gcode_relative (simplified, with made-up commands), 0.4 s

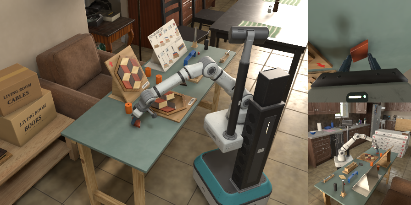R 137 694 36, 33 25 -91, -62 79 -1, 50. Base. Camera -1179 1068 1179, 75 -28 -60, -35 -93 0

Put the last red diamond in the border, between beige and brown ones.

G91 G1 X21.7 Y-62.6 Z33.8 A0.0 B-0.1 C13.0 S40.2
